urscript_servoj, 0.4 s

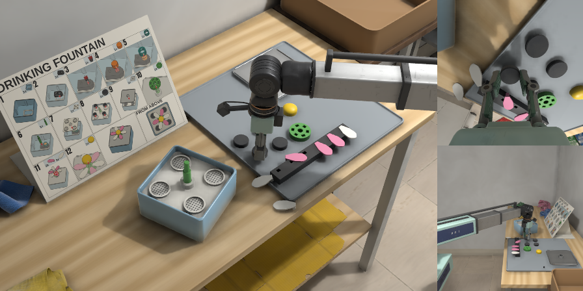R joints 47 89 163 163 0 -89 -1, 588 -572 47, 0 0 -100, -71 -70 0, 37. Torso joints 596. Base. Camera 1320 125 1109, -45 -52 -72, -76 65 0
servoj([0.8159, 1.5567, 0.163, 0.163, -0.0017, -1.5585, -0.0244])
rq_move(158)
set_torso([0.596])
set_base([0.000, 0.000, 0.0000])

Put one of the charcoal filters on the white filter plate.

servoj([0.7593, 1.6614, 0.179, 0.179, -0.0016, -1.6625, -0.0525])
rq_move(184)
